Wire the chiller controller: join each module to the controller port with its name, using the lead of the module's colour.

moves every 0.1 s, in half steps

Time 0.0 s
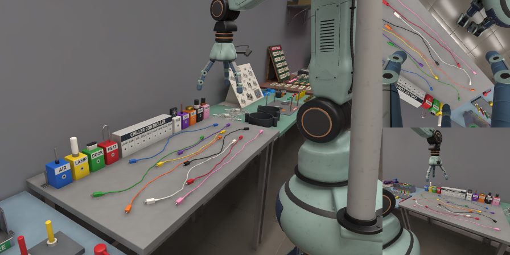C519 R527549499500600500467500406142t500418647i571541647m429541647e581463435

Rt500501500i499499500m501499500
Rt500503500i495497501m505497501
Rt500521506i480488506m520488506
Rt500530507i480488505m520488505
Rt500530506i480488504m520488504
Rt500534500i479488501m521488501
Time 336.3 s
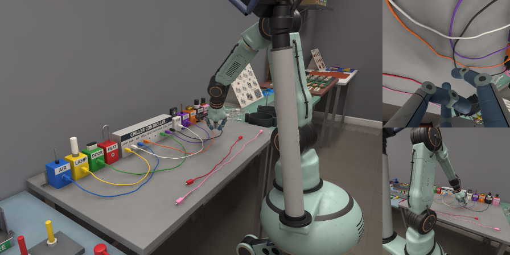C519 R532613563506590543512457589028t500528602i517509647m483509647e569497488

R599504550499538499500
R599510550499538499500
R595514545499536499500
R573514536501526499500
R549512524501516499500
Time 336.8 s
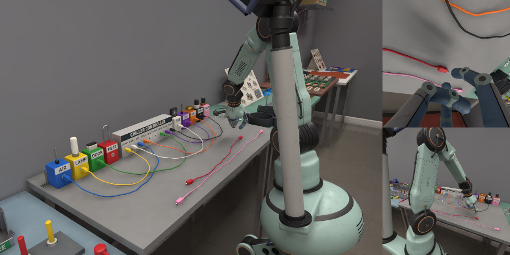C519 R557616574518591538540458582028t500528602i517509647m483509647e568498493

R522506512501508499500
R507502504
hold
hold
R498516496500502500500
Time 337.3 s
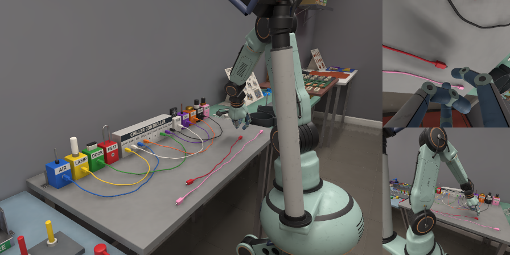C519 R560617576520591537543458580028t500528602i517509647m483509647e568499494

R498534490500506500500
R498548490500506500500
R498550493499506501500
R498540496
R499524499
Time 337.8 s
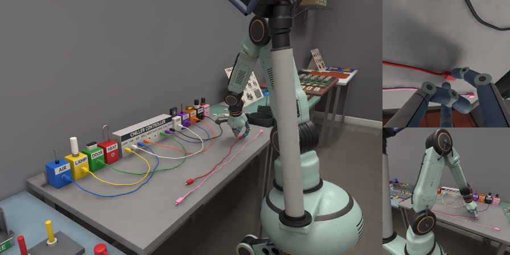C519 R559628574521591536547458578028t500528602i517509647m483509647e564502502

R501512499
hold
R500500500
hold
Ri492495500m508495500
Ri483490490m517490490
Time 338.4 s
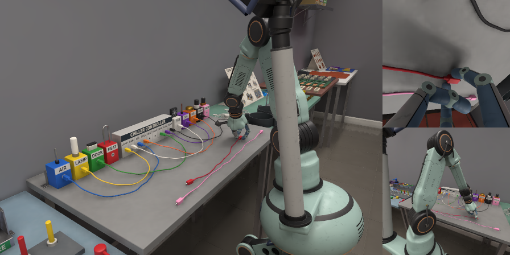C519 R560629574521591536546458578027t500528602i516509647m484509647e563502503

Ri483490490m517490490
Ri482491489m517491489
Ri480496489m519495489
Ri479499488m521498488
hold
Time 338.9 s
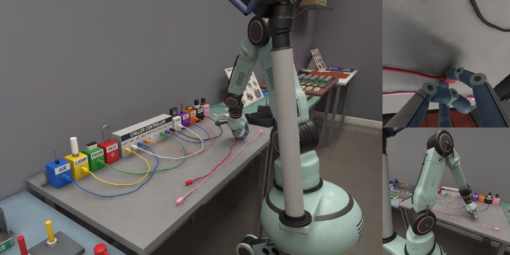C519 R560629574521591536546458578019t500528602i511501644m488502644e563502503

Rt500500499
Rt500500498i480500489
hold
hold
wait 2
R496482499500498500500
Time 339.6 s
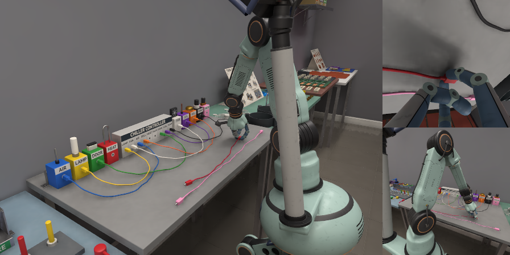C519 R560629574521591536546458578019t500528600i511502643m488502644e563502503

R490462496501492499500
R471446487501480499500
R451438479501470499500
R431452474501464499500
R419472470503462500500
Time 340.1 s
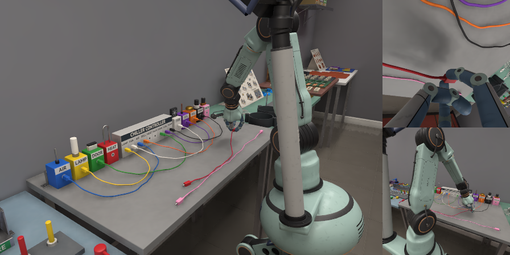C519 R552617571516590540532457584019t500528601i511502643m488502644e568498490

R413488467501462501500
R411494466501462501500
R413496467500462500500
R411496466501462501500
R411496466501462501500
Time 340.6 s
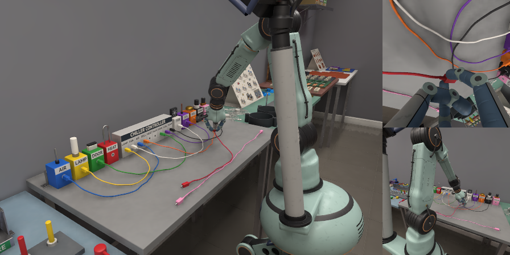C519 R525614561499589545497455589019t500528600i511502643m488502644e569497488

R413498467501462501500
R413498467501462501500
R411496468501462501500
R413494470501462501500
R411496468501462501500
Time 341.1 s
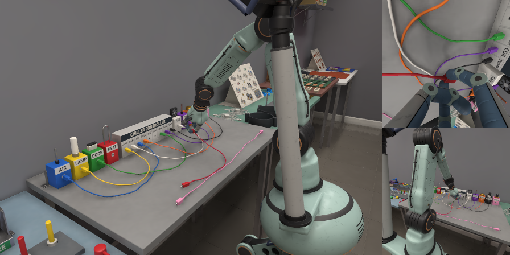C519 R503613553485588544470453583019t500528601i511501643m488502644e565498489

R411496468500462503500
R413496470500462503500
R413496470503462503500
R413500473503462503500
R412508480500462503500
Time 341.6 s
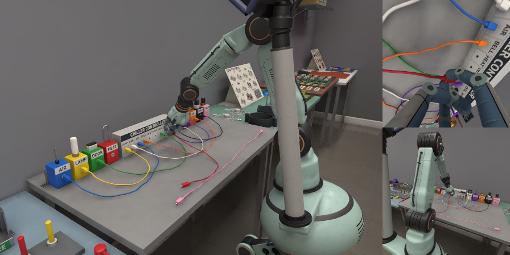C519 R476612544468587537441451565019t500528600i511502643m488502644e557501492

R415520488500464503500
R434532500500474503500
R452540510500484503500
R472534512500492503500
R486520509
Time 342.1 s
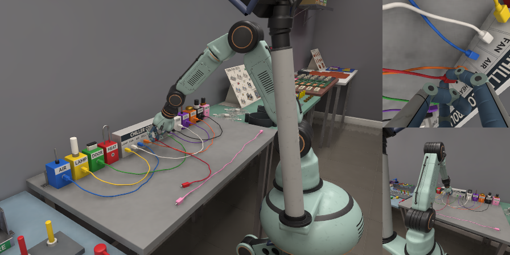C519 R460619544460587529430451551019t500528601i511502643m488502644e544508498

R496508504
hold
hold
R503502511501498501500
R506506522503498503500
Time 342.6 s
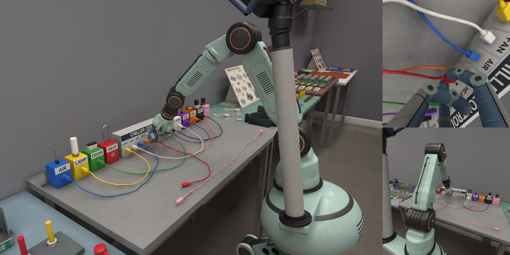C519 R459621545459586529430450550019t500528600i511501643m488502644e544509499

R506506528503500503500
R501504525503500503500
R496502518
R493502510
R492500506
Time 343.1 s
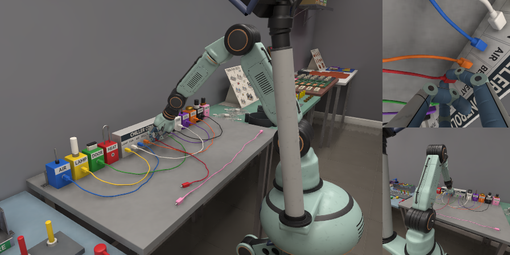C519 R459622551457585531431447549019t500528601i511501643m488502644e543510501

R492500506
R492500506
R492500506
R492500506
R490500507
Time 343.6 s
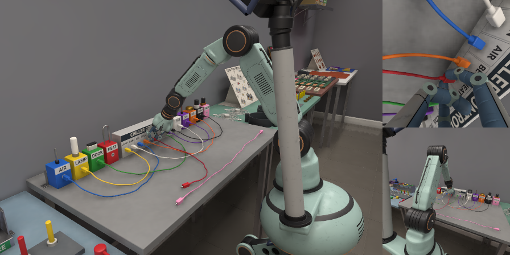C519 R458622552457585531430448549018t500528600i511500643m488501643e541511501

R493500504
hold
R497500500
R499500499
hold
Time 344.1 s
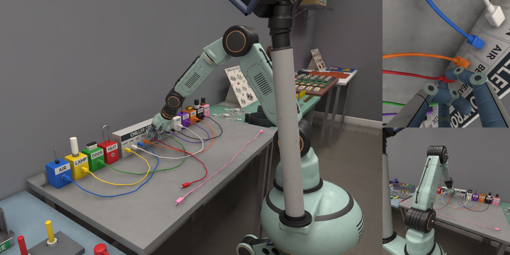C519 R458622552457585531431447549018t500528601i511500642m488500643e541511502

hold
R499500501i508505499m492505499
hold
Rt500500501i508505499m492505499
Ri509506499m491506499
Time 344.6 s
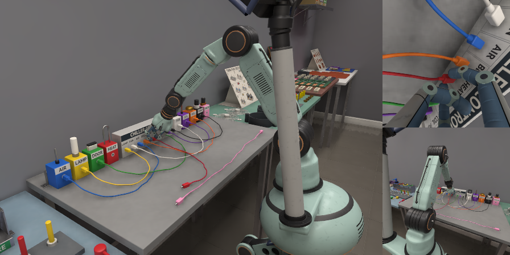C519 R457622552457585531431447549027t500528601i518504641m482504642e541511502

Rt500500502i503505503m497504503
Ri498504504m502503504
Ri494501503m506501503
Ri496501503m504501502
Rm502501502
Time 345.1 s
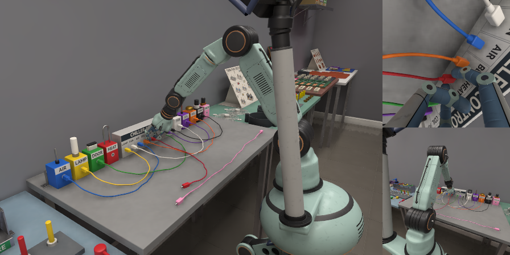C519 R457622552457585531431447549029t500528602i517509645m483509645e541511502

Rm501501502
hold
Rm501500500
R501500499
R508500494497498497500
R518502490496498493500i499500500
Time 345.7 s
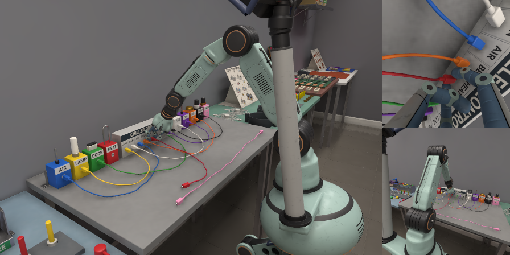C519 R458622552457585530430448549029t500528603i517509646m483510647e542511501

R522502488496498493500
R521502487496498493500
R514500491
hold
R500500500499500499500
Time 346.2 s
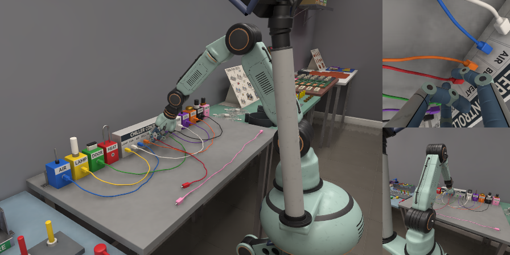C519 R462623549461588527427453550028t500528603i516509646m484510647e544509500

hold
hold
Ri492496500m508495500
hold
Ri493496500m507496500
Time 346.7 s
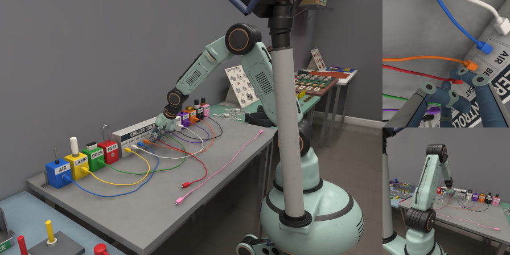C519 R462623549462589526427454550022t500528603i512507647m488507647e543510501

hold
hold
Ri497498500m503499499
Ri496498500m504499499
Rt500500499i495498499m505498498
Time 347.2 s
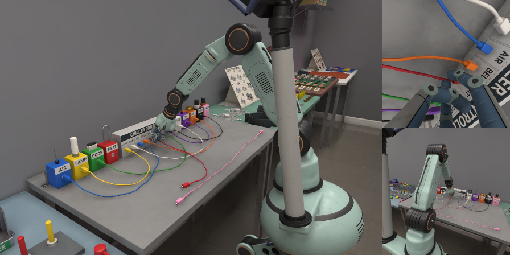C519 R462623549462589526427454550017t500528603i509505648m490505647e543510501

Rt500500498i495498498m506498498
Ri495498497m507498497
Ri495499496m508498496
Ri496500496m508499495
R500500500
R496500502
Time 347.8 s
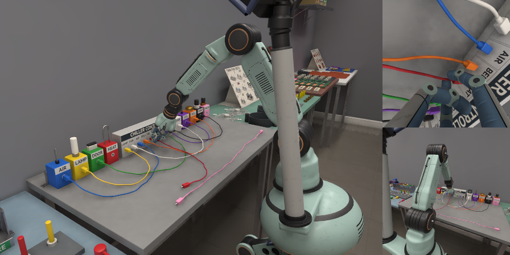C519 R462623549462589526427453550016t500528601i510505646m492505646e543510501

R492500506
R489498509
R489498509
R490500507
Ri498504502m498505503
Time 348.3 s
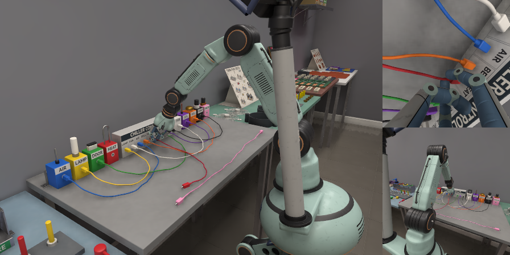C519 R461623550462589526427454550015t500528601i510501645m493501644e542511501

Ri494508503m497509505
Ri491511502m498512505
Ri489512501m502512504
Rt500500501i483500491m517498491
Rm519496489
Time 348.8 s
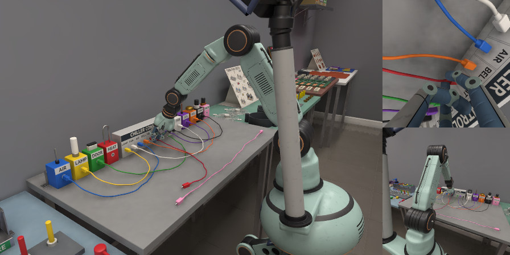C519 R461623550462589526427454550016t500528601i506502647m488505649e542511501

Rt500500502i486499491
Ri488503494m514500493
Ri489505496m513502495
Rt500500499m512502495
hold
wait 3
